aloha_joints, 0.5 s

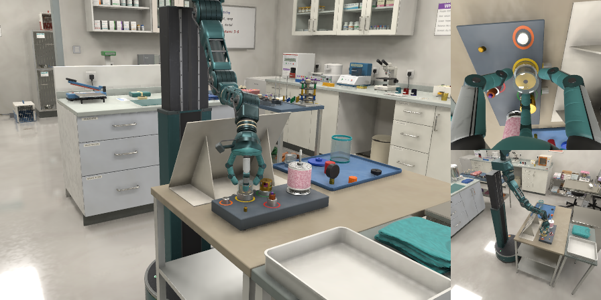R joints 18 37 52 -14 -52 -157, 604 -198 93, -1 0 -100, -81 59 1, 53, tips 0 -35 153, 29 17 153, -31 18 153. Torso joints 830. Base. Camera 1516 -916 508, -79 56 -26, 57 82 1
[0.323, 0.644, 0.915, -0.249, -0.908, -2.744, 0.36, 0.000, -0.035, 0.153, 0.029, 0.017, 0.153, -0.031, 0.018, 0.153, 0.830, 0.000, 0.000, 0.000]

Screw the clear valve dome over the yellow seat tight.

[0.278, 0.714, 0.779, -0.534, -1.017, -2.220, 0.20, 0.000, -0.025, 0.151, 0.019, 0.011, 0.150, -0.020, 0.011, 0.150, 0.830, 0.000, 0.000, 0.000]
